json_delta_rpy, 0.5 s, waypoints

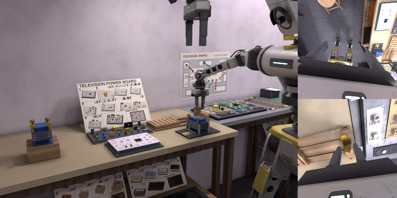R 127 -698 80, -1 0 -100, -96 -29 1, 36. L 441 10 492, 0 0 -100, 0 -100 0, 110. Base. Camera 746 800 489, -18 -96 -22, -98 19 -2

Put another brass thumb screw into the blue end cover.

{"right": {"position": {"x": 0.0, "y": -0.1, "z": -0.6}, "rotation": {"roll": 0.0, "pitch": -0.1, "yaw": 0.0}, "grip": 0.09}, "left": {"position": {"x": -0.2, "y": 0.1, "z": 0.1}}}
